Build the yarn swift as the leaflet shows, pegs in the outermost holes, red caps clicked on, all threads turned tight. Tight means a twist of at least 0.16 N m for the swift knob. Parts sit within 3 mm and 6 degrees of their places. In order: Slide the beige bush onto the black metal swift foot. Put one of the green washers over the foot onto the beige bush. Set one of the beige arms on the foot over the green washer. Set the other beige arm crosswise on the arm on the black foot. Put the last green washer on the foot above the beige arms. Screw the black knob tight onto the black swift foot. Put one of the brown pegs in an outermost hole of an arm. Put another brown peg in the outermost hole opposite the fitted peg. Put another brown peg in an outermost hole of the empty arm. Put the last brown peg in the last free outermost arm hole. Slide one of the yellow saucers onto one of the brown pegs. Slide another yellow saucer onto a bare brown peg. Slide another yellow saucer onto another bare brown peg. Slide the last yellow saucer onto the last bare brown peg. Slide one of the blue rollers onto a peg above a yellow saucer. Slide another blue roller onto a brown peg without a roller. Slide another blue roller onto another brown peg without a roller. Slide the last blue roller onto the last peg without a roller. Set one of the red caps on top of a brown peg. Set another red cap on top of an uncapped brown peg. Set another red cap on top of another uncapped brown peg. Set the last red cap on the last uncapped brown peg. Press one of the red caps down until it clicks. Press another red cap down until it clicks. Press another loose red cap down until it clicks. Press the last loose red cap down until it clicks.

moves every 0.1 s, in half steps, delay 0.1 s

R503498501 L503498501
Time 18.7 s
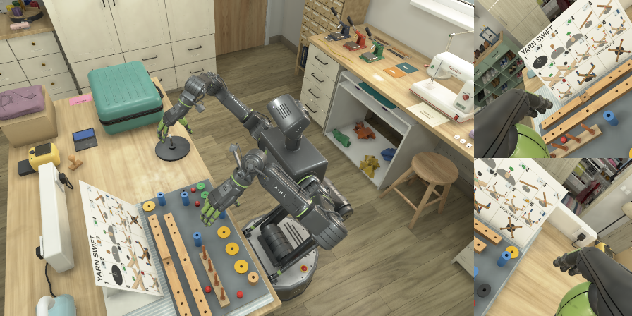C546 R439712490499600501410500457096t515488623i521606624m504606625r487607622l472604602e469701567 L486710398501600500590499543096t515512623i521394624m504394625r487393622l472396602e565699374

R503494501 L503494501
R503484501e500486500 L503484501e500486500
R503472501e501472502 L501472502e500472500
R501460502e500462500 L501460502e500462500
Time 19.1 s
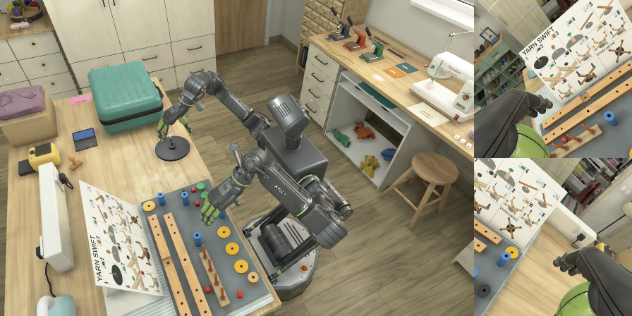C546 R439709490500600501410500457096t515488623i521606624m504606625r487607622l472604602e469700567 L486708398501600500590499543096t515512623i521394624m504394625r487393622l472396602e565698374

R501452502e499458498 L503452501e498458501
R503446501e501454497 L504446502e498454504
R503450501e501456497 L502452503e499456503
R503456501e500460500 L503456501e500460500
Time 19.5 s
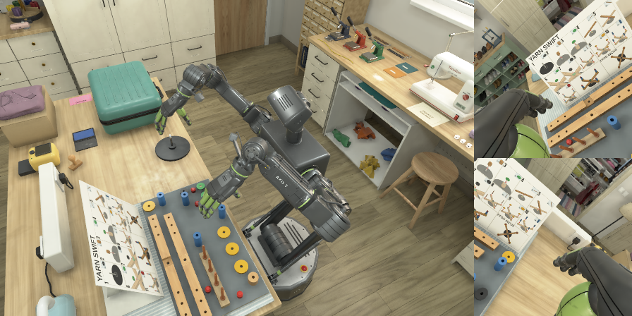C546 R439699490500600501410500457096t515488623i521606624m504606625r487607622l472604602e470691567 L486697398501600500590499543096t515512623i521394624m504394625r487393622l472396602e565688375

R503458501e500460500 L503458501e500460500
R503462501e499462503 L503460501e502462499
R504460502e499462503 L503460501e502462499
R502458503e500460500 L503460501e500460500
